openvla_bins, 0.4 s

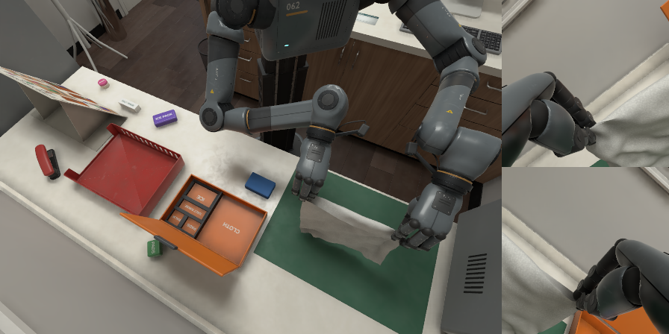R 143 68 593, -7 73 68, -36 62 -70, 0, tips 14 42 124, 24 48 124, 6 52 125, -13 48 121. L 335 154 535, -14 71 69, 50 -55 67, 0, tips 15 -39 124, 24 -51 125, 6 -51 125, -13 -48 121. Base. Camera 800, -5 -45 -89

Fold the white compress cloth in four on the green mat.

149 109 170 133 130 128 0 128 128 128 128 128 128 128 128 128 128 128 128 149 109 170 131 129 127 0 128 128 128 128 128 128 128 128 128 128 128 128 128 128 128
